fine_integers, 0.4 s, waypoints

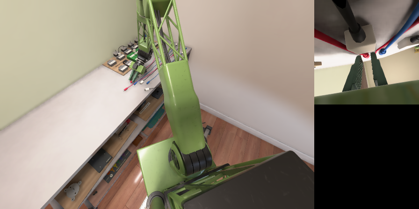R 680 141 10, -49 66 -57, -80 -60 -1, 21. Base. Head -20 55. Camera 8 171 632, 53 -19 -82, -34 -94 0
67993,14132,1043,-22062,11030,11443,2139,0,0,0,-3431,9669

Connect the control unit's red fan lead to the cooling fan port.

67992,14131,642,-22061,11026,11430,45,-4,6,-3,-3415,9669
